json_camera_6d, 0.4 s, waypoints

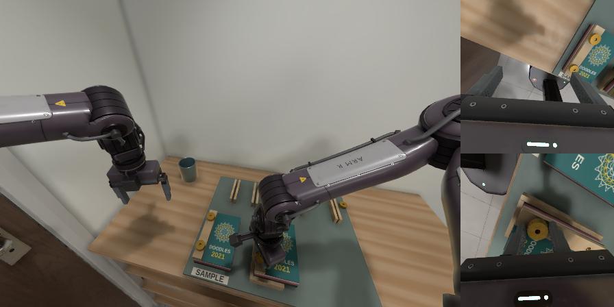R 96 313 506, 0 80 60, -33 -56 76, 38. L -243 129 489, 0 80 60, 99 -6 9, 110. Base. Camera 659, 0 -80 -60
{"right": {"position": [0.096, 0.313, 0.506], "rotation": [-0.944, 0.196, -0.265, -0.330, -0.563, 0.758], "gripper": 0.038}, "left": {"position": [-0.243, 0.129, 0.489], "rotation": [-0.107, -0.594, 0.798, 0.994, -0.062, 0.087], "gripper": 0.110}, "base": [0.000, 0.000, 0.000]}

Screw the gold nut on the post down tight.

{"right": {"position": [0.096, 0.312, 0.507], "rotation": [-0.352, 0.559, -0.751, -0.936, -0.208, 0.284], "gripper": 0.033}, "left": {"position": [-0.243, 0.129, 0.489], "rotation": [-0.107, -0.594, 0.797, 0.994, -0.061, 0.087], "gripper": 0.110}, "base": [0.000, 0.000, 0.000]}
